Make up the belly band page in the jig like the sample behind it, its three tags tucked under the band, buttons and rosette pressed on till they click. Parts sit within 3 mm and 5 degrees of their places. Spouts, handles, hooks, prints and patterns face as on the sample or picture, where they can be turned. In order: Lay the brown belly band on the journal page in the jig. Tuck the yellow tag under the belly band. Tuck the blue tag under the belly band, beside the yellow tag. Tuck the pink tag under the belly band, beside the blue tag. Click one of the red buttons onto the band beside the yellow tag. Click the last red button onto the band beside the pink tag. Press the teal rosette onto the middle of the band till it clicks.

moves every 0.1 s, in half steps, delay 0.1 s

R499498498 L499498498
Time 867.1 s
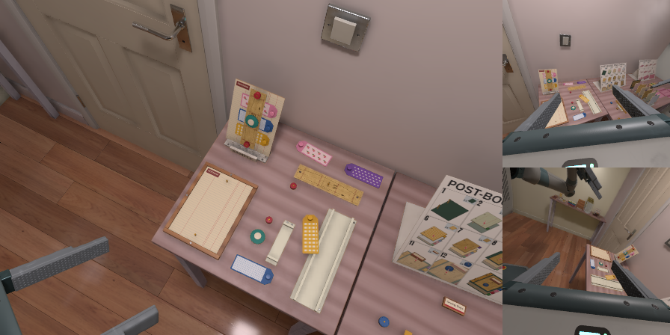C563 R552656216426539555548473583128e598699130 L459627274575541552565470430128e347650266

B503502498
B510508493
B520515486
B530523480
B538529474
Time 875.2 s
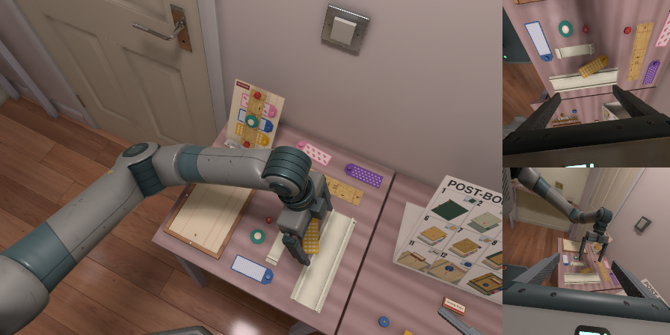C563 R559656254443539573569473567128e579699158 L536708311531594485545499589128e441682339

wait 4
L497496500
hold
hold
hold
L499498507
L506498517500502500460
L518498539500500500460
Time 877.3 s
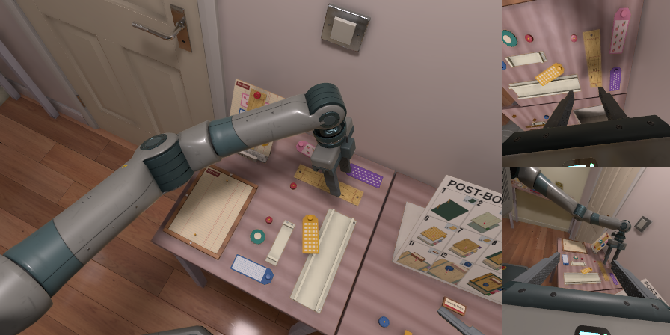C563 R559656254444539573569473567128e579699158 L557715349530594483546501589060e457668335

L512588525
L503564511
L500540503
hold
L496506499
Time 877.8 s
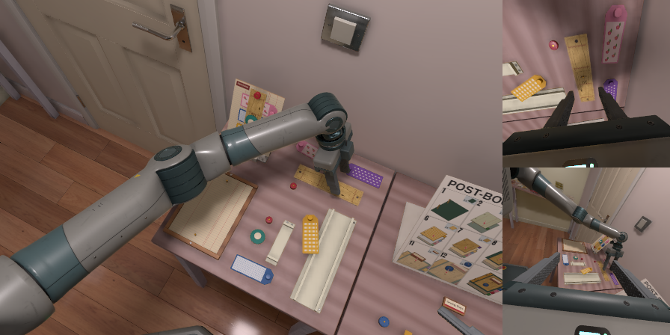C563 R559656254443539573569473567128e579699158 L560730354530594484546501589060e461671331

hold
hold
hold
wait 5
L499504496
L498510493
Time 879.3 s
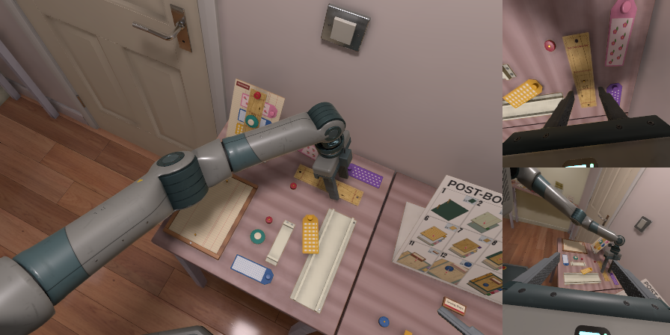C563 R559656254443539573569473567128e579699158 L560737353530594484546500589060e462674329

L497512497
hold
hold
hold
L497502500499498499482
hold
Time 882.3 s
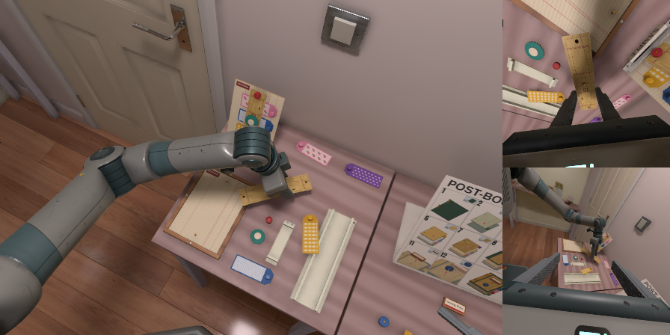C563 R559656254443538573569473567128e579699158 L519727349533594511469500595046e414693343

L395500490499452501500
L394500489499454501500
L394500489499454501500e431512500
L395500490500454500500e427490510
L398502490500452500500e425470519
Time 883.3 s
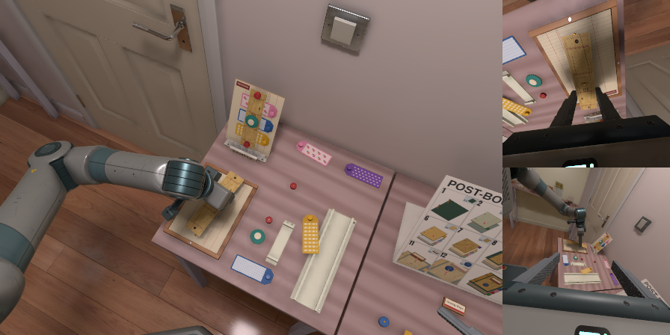C563 R559656254443539573569473567128e579699158 L478729345519594530415500553046e387689346

L487506499e499492504
L493504499500492500500
hold
L497500500
hold
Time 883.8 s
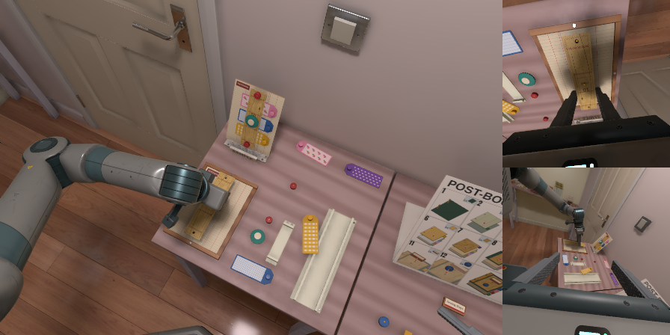C563 R559656254443539573569473567128e579699158 L476730345516594531411500545046e387688347

hold
L499500499
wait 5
L500500500
hold
hold
hold
L499500499
L500504500
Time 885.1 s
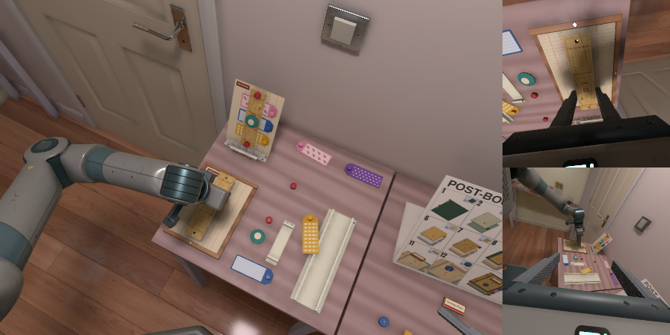C563 R559656254443539573569473567128e579699158 L476730345516594531411500545046e387689347

L500512500501502499500
L499518501
L497520500
L497520500
L499516499
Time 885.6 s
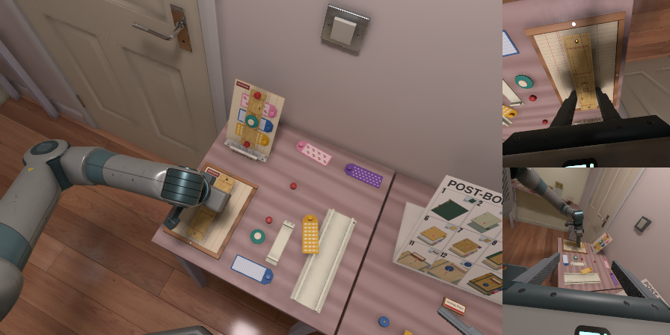C563 R559656254443539573569473567128e579699158 L477734346516594531411500546046e386690346

L499512499
L497508500
hold
hold
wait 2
L499500499500500500510
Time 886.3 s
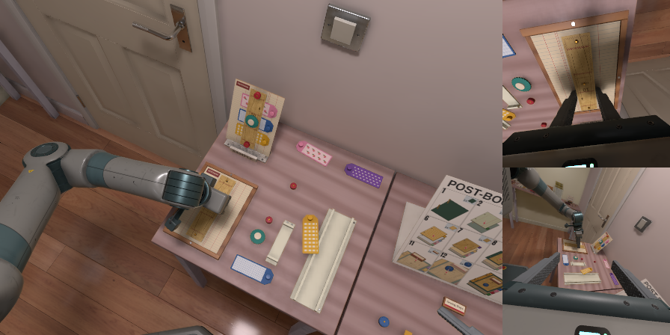C563 R559656254443539573569473567128e579699158 L477736346516594531411500546046e385691345

hold
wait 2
L497496500
L497490500
L500476500
L501462499501498499500
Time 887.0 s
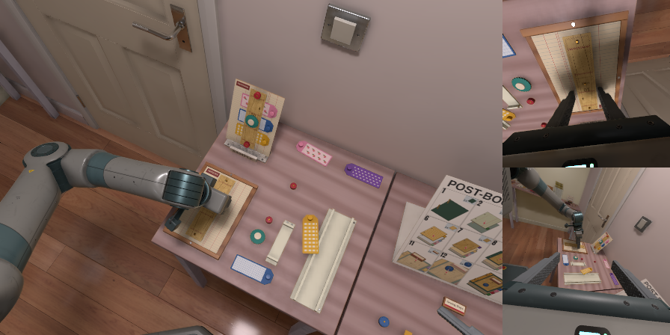C563 R559656254443539573569473567128e579699158 L477735346516594531411500546056e386691346

L511456497500494497471e526476514
L525458494499490499500e540468519
L549470489497484497500e564460523
L573482485496478496500e588458521
L594490480496474493500e606456517
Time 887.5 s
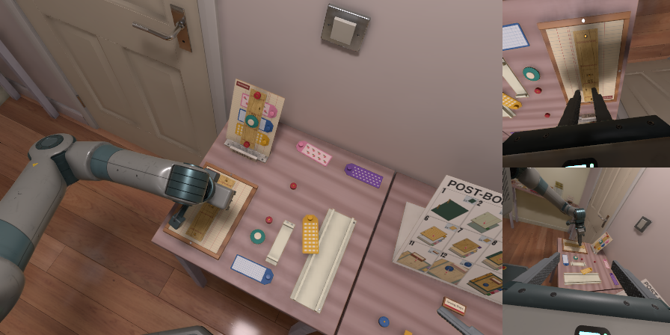C563 R559656254444539573569473567128e579699158 L482728345515594532408502540027e396684349

L609494477496472493500e619470504
L617496474496472493500e626474494
L621498473496474493500e627476487
L621498473497474492500e626482477
L623498474497474492500e621494467
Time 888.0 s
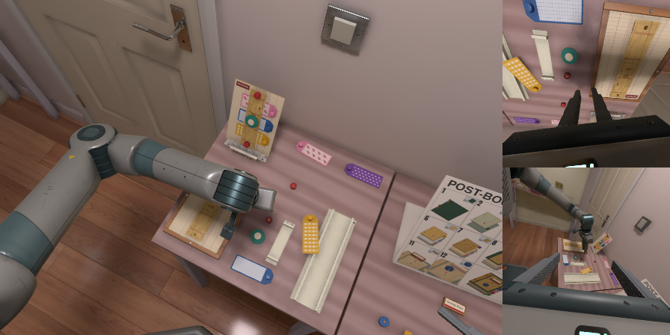C563 R559656254443539573569473567128e579699158 L507727340513594531402507520027e423678348

L617498474496474490500e614502457
L610500476496474490500
L596500479498474490500
L576504482498474490500
L554506488500478492500
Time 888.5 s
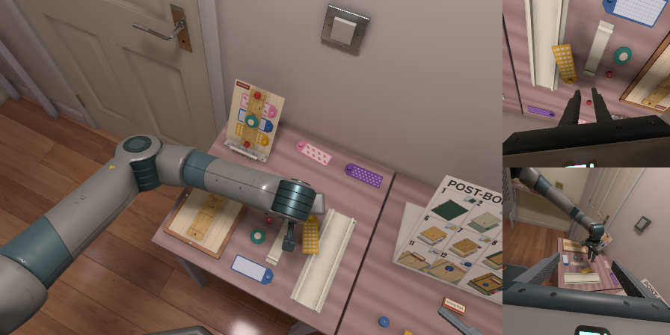C563 R559656254443539573569473567128e579699158 L531728335512594531401512499027e445678339

L530506492498482493500
L514504497500488494500
hold
hold
L499498499
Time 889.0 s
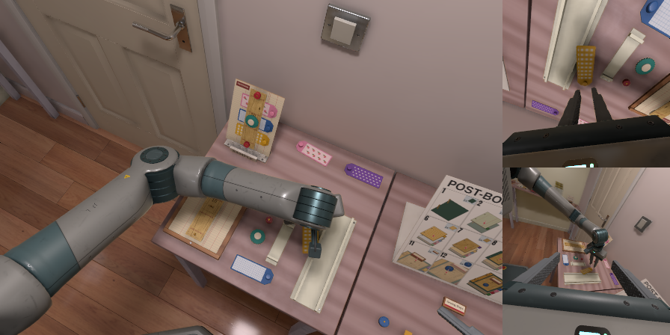C563 R559656254443539573569473567128e579699158 L537729333512594532402516488027e449680336

hold
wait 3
L500504500
L500510500
L503522500
L503530500
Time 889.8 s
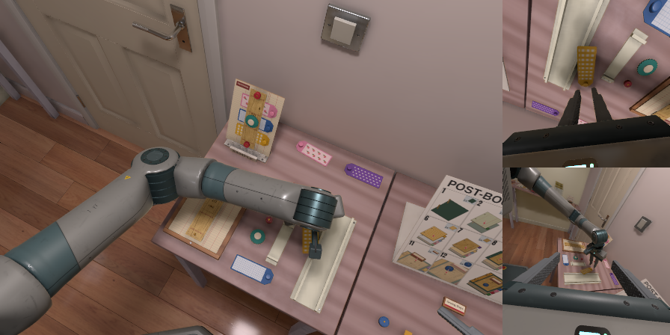C563 R559656254443539573569473567128e579699158 L538731333512594532402516489027e449681335

L503532500
L501530499
L499520499
L499512499
L497504500
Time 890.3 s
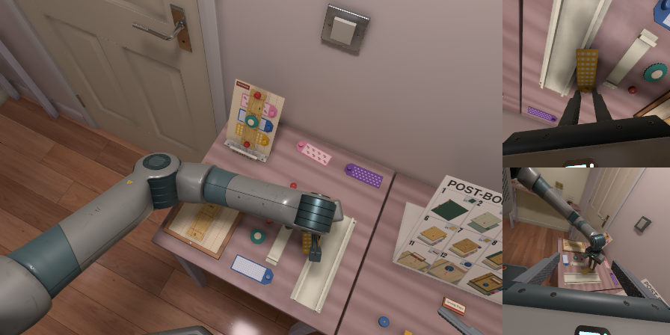C563 R559656254443539573569473567128e579699158 L538737333512594532402516489027e449684334

hold
hold
L499498499500500500482
Le504492501
hold
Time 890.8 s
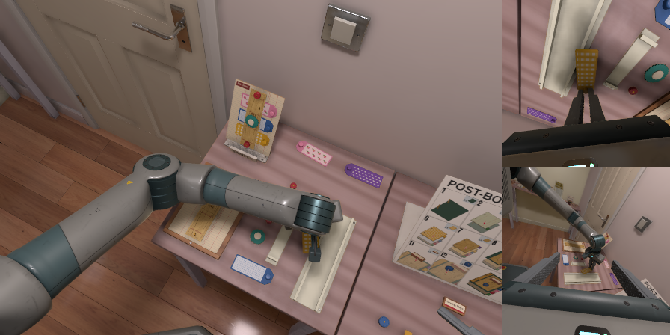C563 R559656254443539573569473567128e579699158 L538737333512594532402516489012e449684334

hold
L497498500500500500496
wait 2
L497496500
L497490500
L497484500
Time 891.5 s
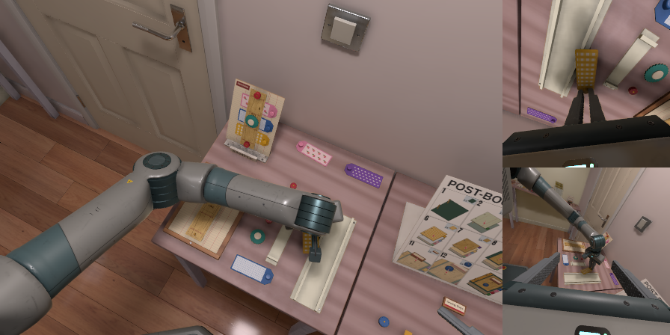C563 R559656254443539573569473567128e579699158 L539737333512594532402516489012e449683334

L496476499500504500500
L493472496501514501500
L489468495501524501500
L481468490503534503500
L474470489503540503500
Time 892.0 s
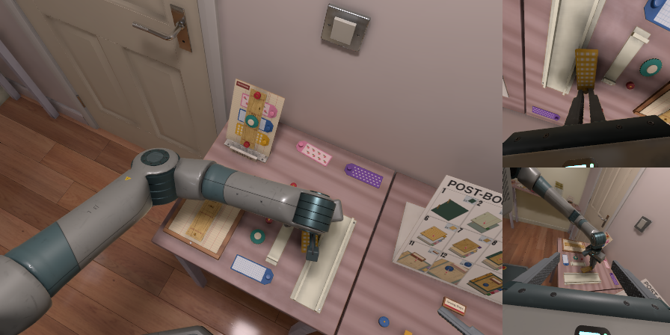C563 R559656254443538573569473567128e579699158 L538732333514594532401516498012e447680337

L470476485504544501500
L466484484504546501500
L463490481504546501500e455488529
L463494481504546504500
L463496481506546503500
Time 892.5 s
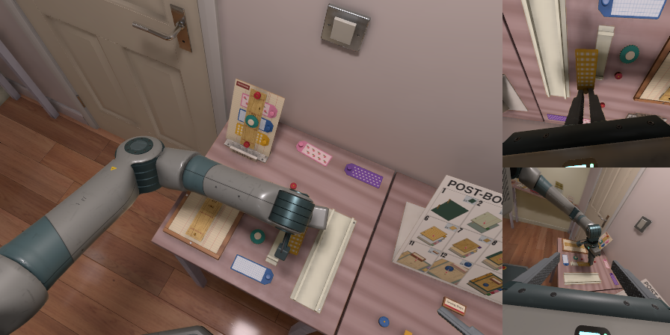C563 R559656254443538573569473567128e579699158 L531728329523593529406514531012e437678343

L463498481504546501500
L463498481504546501500
L463498481504546501500
L463498481504548501500
L463498478504548499500
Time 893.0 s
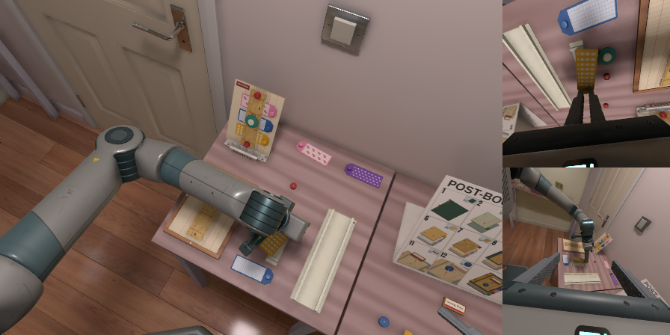C563 R559656254443539573569473567128e580699158 L524728325531592523422511562012e427676348

L462498479504546499500e445486519
L462498479504546499500
L462498479504546499500
L462500479504546499500
L460498478504546499500
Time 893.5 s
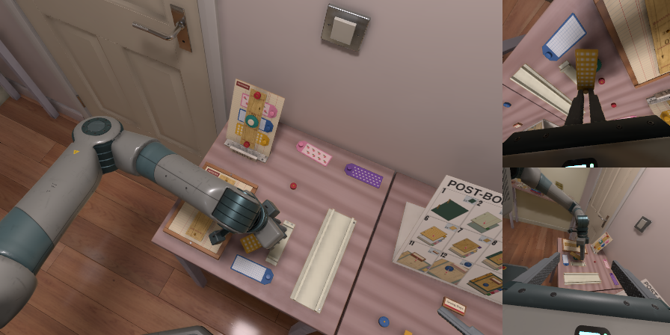C563 R559656254443538573569473567128e579699158 L516728321539591514449508586012e414674352

L462498479504546499500
L462498479504546499500
L462498479504546496500
L460500478504546496500
L460502478504548496500
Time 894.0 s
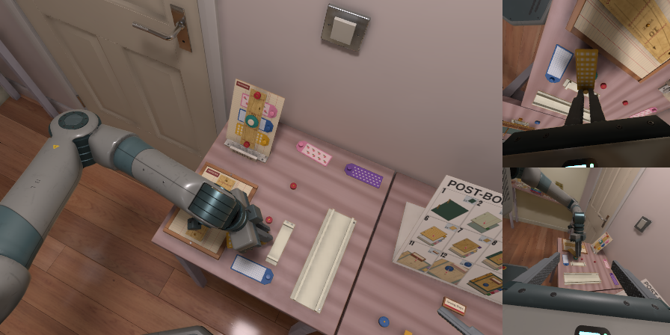C563 R559656254443538573569473567128e579699158 L509728317543590504478506597012e405672354

L462504479503548497500
L464506482501546496500
L470506485501544496500e462482505
L476506488501542496500
L484504490501534496500
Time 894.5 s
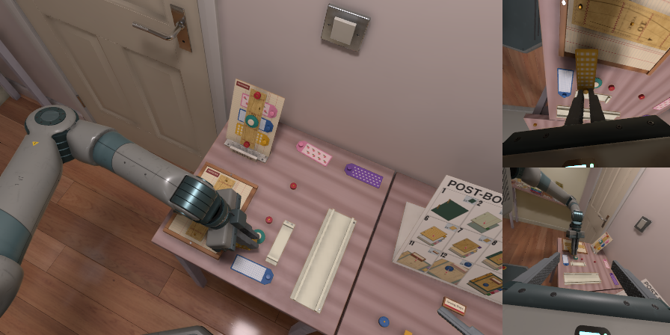C563 R559656254443539573569473567128e579699158 L501729312545589490516503599012e393668355

L490504496501526496500
L493504496501516499500
hold
hold
hold
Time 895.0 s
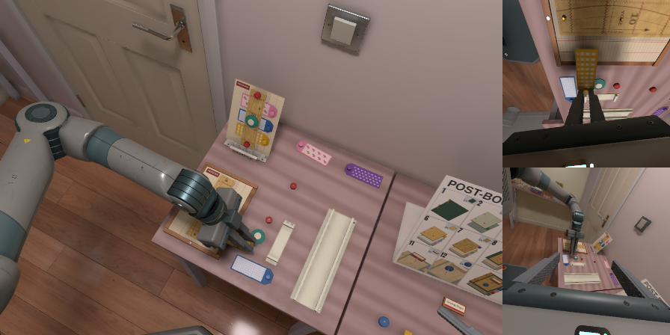C563 R559656254443539573569473567128e579699158 L499730311544588484531502595012e391668355

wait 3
L499504499501500501500
L497510500503500503500
L496516501
L493520504
L489516506
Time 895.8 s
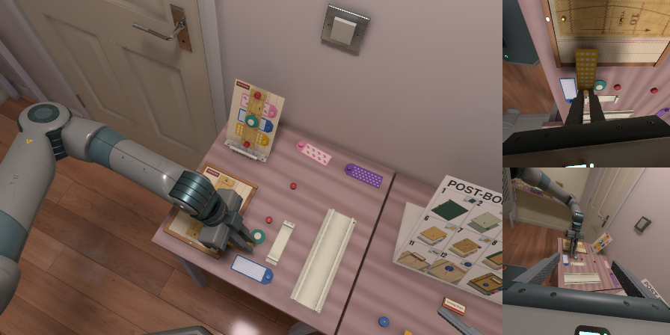C563 R559656254443539573569473567128e579699158 L499732311543589485531502595012e392669355

L482512507
L475506512500500503500
L468502513
L459502519
L452502523503500503500
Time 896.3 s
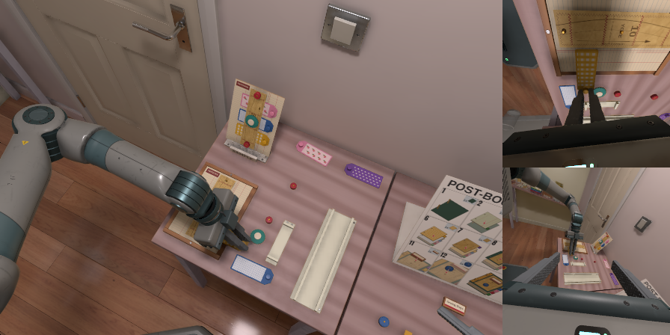C563 R559656254443539573569473567128e579699158 L495734314542590485531502595012e386668355

L447502526503500503500
L445502525501500504500
L449502523501500504500
L456502519
L469502515
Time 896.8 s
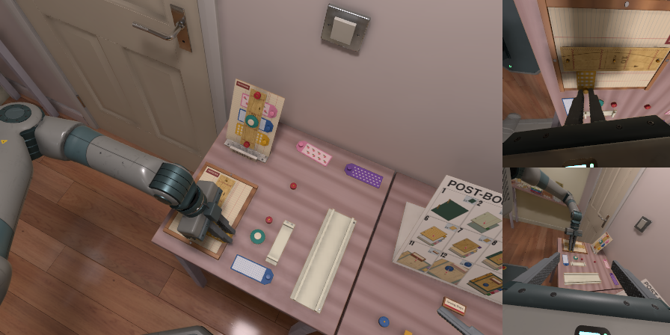C563 R559656254443539573569473567128e579699158 L484735319540591486531501595012e376666354

L478502512501500501500
L487502504
L492502503
hold
hold
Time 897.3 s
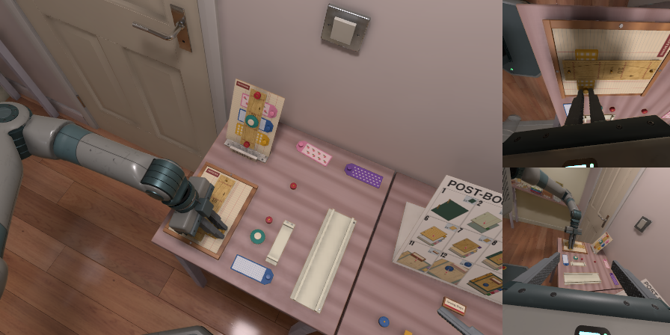C563 R559656254443539573569473567128e579699158 L481735321539591486531501595012e373665353

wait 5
L497500500
L496498501
L496498501501498501500
L497498500500498500510
hold
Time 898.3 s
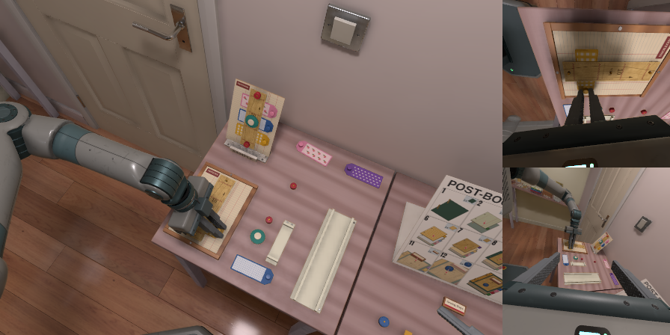C563 R559656254443539573569473567128e579699158 L480735321539591487530501595022e373665353

L499496499500500500500
hold
hold
L499492499
L499486499
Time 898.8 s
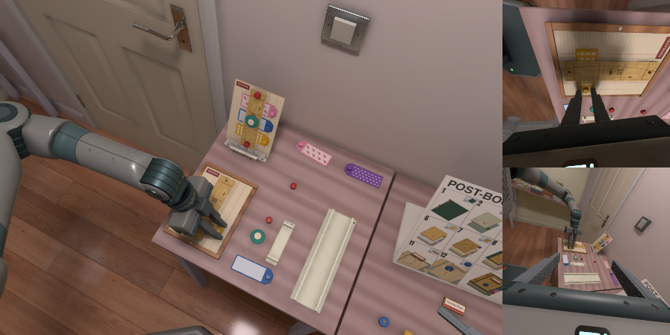C563 R559656254443539573569473567128e579699158 L480735321539591487530501595022e373665353

L500472497
L501464496500496500505e504478507
L511460489500488497500
L524466478500480497500
L539478463500470497500
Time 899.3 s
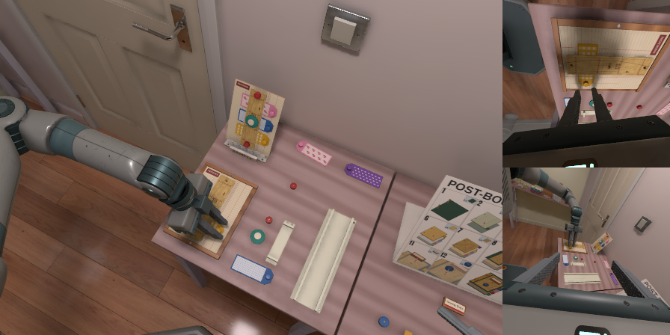C563 R559656254443539573569473567128e579699158 L482728320540591489525501597027e375662354

L553488451500464497500
L564496440500460497500
L571498435500460497500
L575498431500460497500
L574498430500458497500
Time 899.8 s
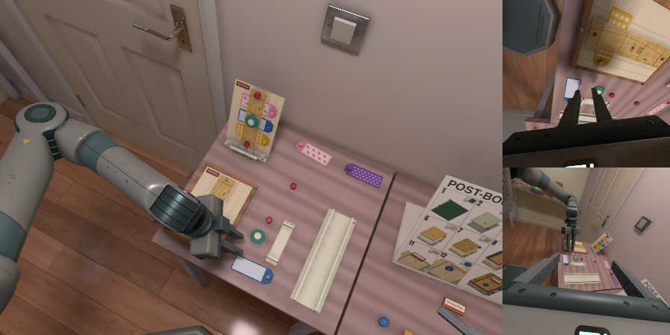C563 R559656254443539573569473567128e579699158 L496727308543590501497501600027e397670355

L571498432501458496500e642542474
L563500438501458496500
L552504450501460496500
L538508461501464499500
L524508476501470499500
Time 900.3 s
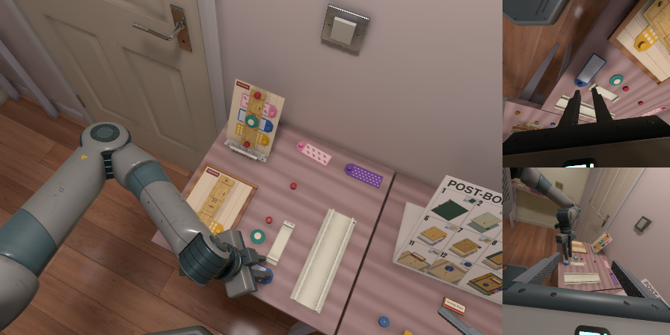C563 R559656254443539573569473567128e580699158 L508727296543589513469500595027e420677349

L513508487501478499500
L504506496501486499500
hold
hold
hold
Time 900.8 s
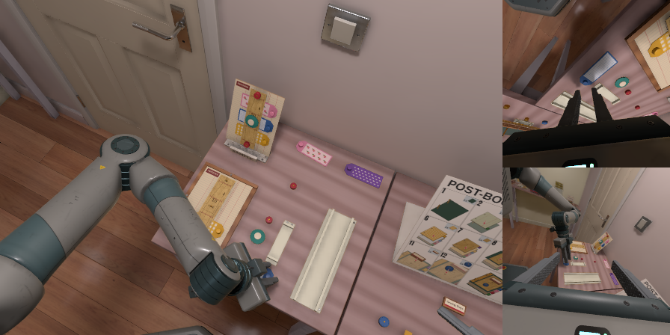C563 R559656254443539573569473567128e580699158 L511729294541589520457500590027e430682344

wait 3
L499504499
L500512500
L501524501
L503532503
L503534503
L501530501
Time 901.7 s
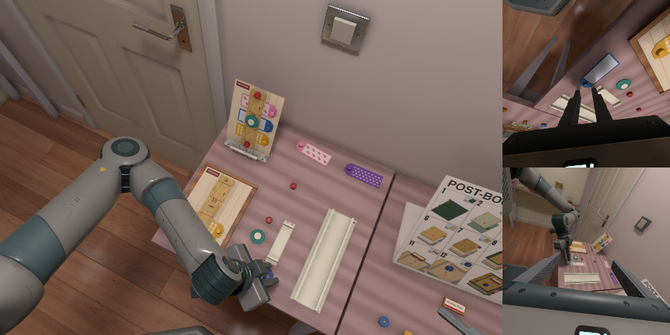C563 R559656254443539573569473567128e580699158 L512734294541589520457500590027e428685343

L497520500
L497512500
hold
hold
hold
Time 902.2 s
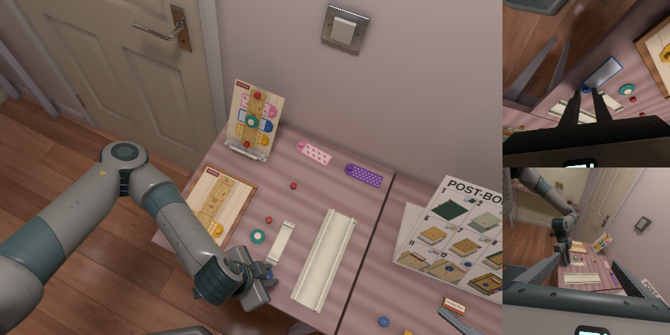C563 R559656254443539573569473567128e580699158 L512737294541589520457500590027e427687343

L499498499499500499482
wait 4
L497498500500500500496
hold
hold
L497492500
L497482500
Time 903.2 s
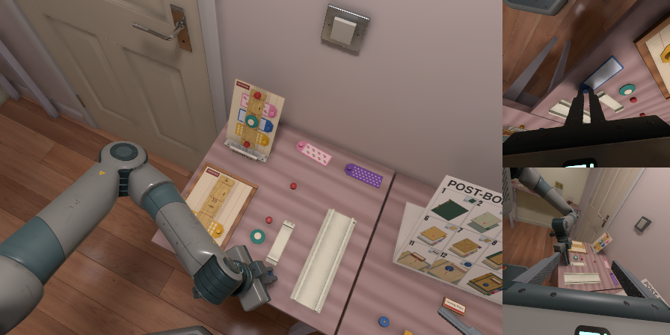C563 R559656254443539573569473567128e580699158 L512737294541589519457500590012e427687343

L497466503
L497454509e506466514
L492452531
L484458560500502497500
L474474592499504496500
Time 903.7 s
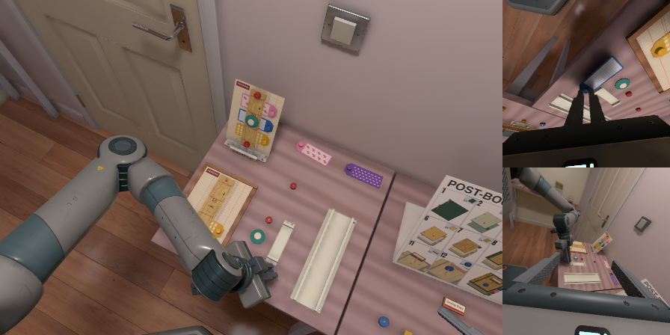C563 R559656254443538573569473567128e579699158 L512730297541589519457500590012e425681347

L471488614497504494500
L471500616497504494500
L475506604497504494500
L480508575
L487508545500502497500
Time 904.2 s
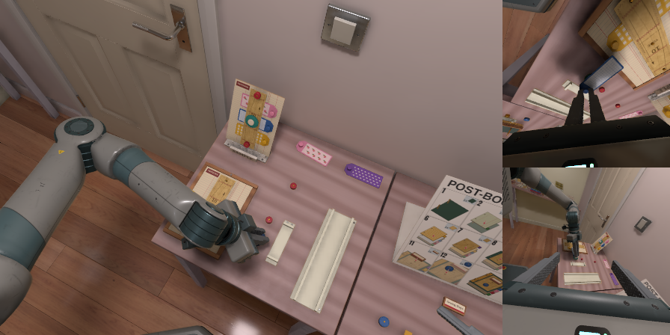C563 R559656254443539573569473567128e579699158 L506728320545588516460504592012e402675353

L493506521500502497500
L497504509
hold
hold
hold
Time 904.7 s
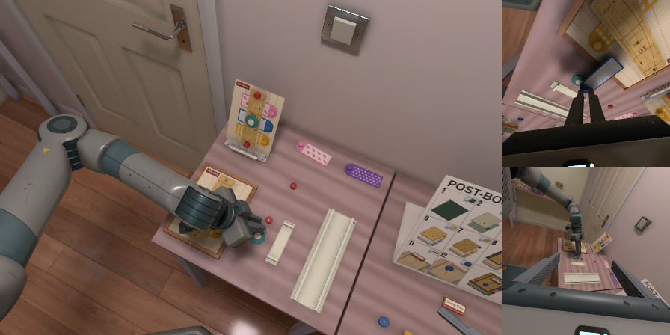C563 R559656254443539573569473567128e579699158 L505730324546587515461505592012e399676353

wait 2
L496502499
L496508499
L494516500e496504499
L492518503e493502499
L486516506
L482510507501500501500
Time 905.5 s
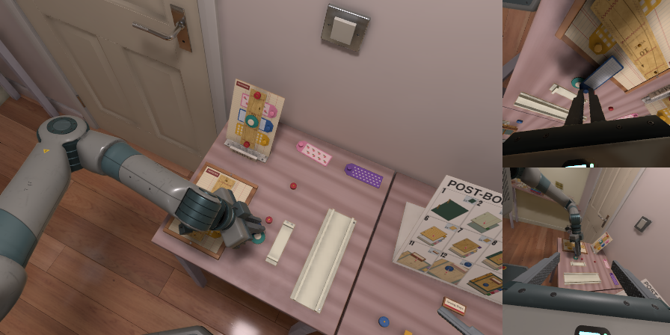C563 R559656254443539573569473567128e579699158 L504733324546587515461504592012e397676353

L476506510
L469504515
L459502519501500501500
L451502522501500504500
L447502523
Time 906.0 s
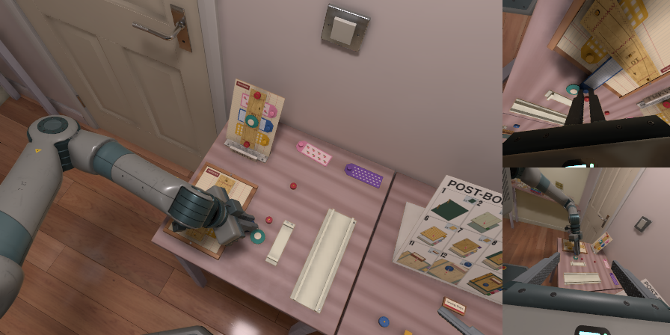C563 R559656254443539573569473567128e579699158 L499734328545588516461503592012e390675353

L447502526501500504500
L451502525501500504500
L458500520
L466500515
L476500510501500501500
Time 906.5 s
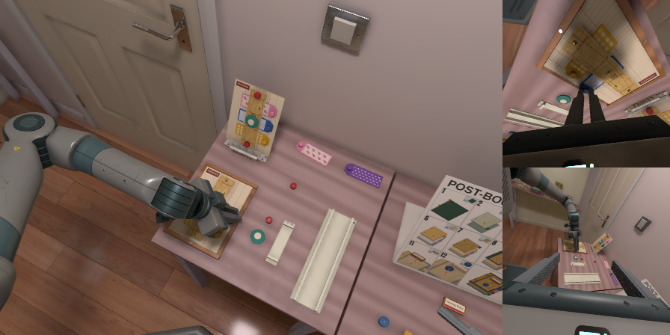C563 R559656254443539573569473567128e579699158 L488735333543589517461501592012e380673352

hold
hold
L496498501
hold
L497498500
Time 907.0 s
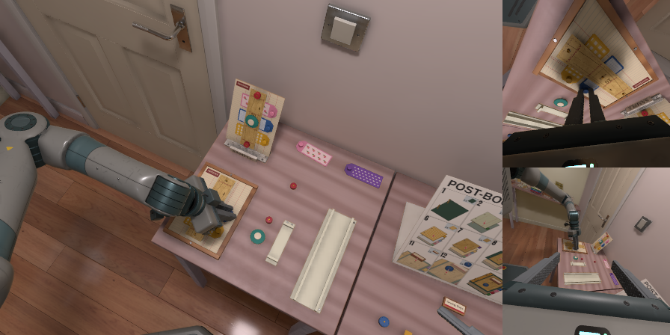C563 R559656254443539573569473567128e579699158 L486735334542589517461500592012e378672352

hold
hold
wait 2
L499498499500500500510
hold
hold
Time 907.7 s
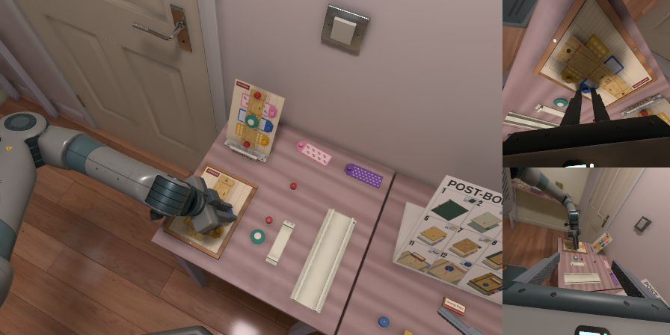C563 R559656254443539573569473567128e579699158 L486735334542589517461500592022e378672352

hold
L497496500
L497492500
L499484501
L500474500500498500500
L504466507500492500505
L513464515501482499500e527484510
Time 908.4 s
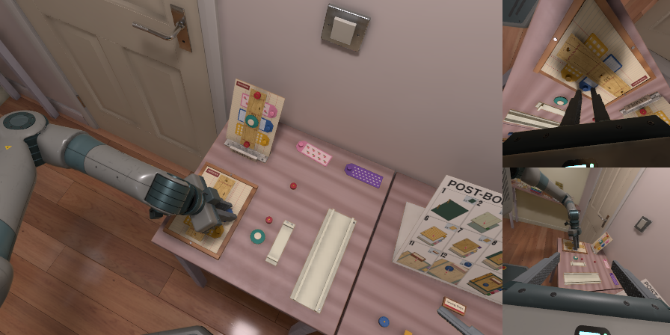C563 R559656254443539573569473567128e579699158 L486732334542589518461500592022e379671353

L526468531501470499500
L540476545501460499500
L550486557501456499500
L559492566501454499500
L565494571501452499500
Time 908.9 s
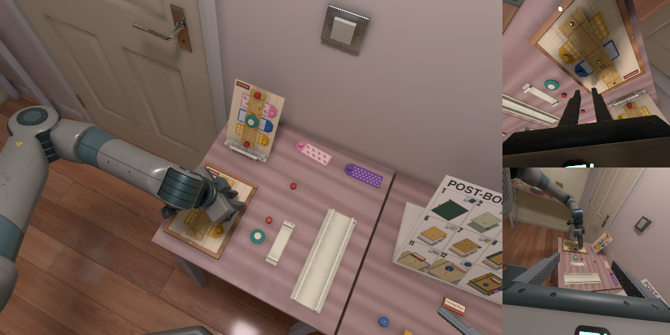C563 R559656254443539573569473567128e579699158 L493727341538589527442500581027e388670354

L566496573501452499500e592506497
L566496573501452499500e592502494
L563498573503452497500e593502490
L563498573504452499500e596500487
L565498574504452499500
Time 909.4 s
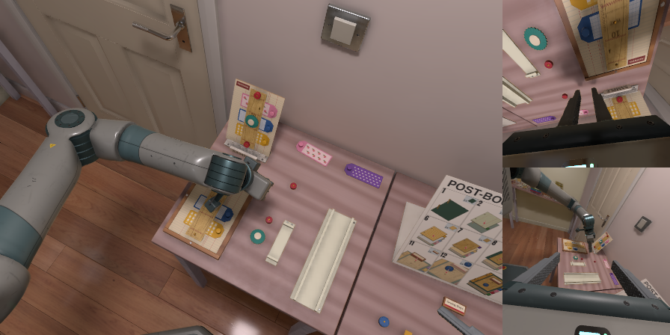C563 R559656254444539573569473567128e579699158 L508727359525588540415500553027e411671353

L565496574503452500500
L565498571501452499500
L563498573504454499500
L563498573504454499500
L562498571504454499500
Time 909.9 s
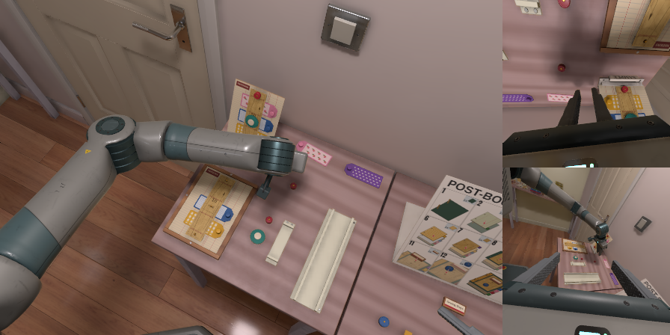C563 R559656254444539573569473567128e579699158 L523727375509588547402500519027e434671347

L559500566504452499500
L550504557504454499500
L540506545503456500500
L525506532503462500500
L513506518503470500500
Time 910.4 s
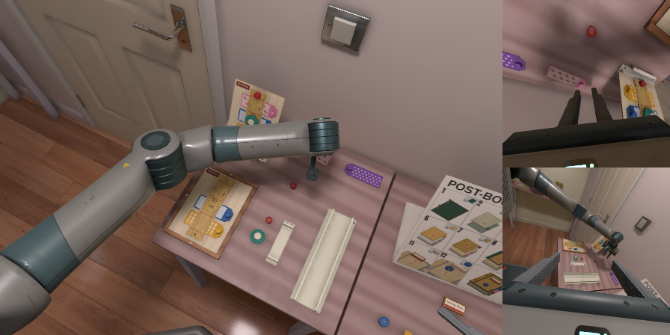C563 R559656254444539573569473567128e579699158 L535728387492587548401499484027e459666334

L504506510504480499500
hold
L496500501501496499500
hold
hold
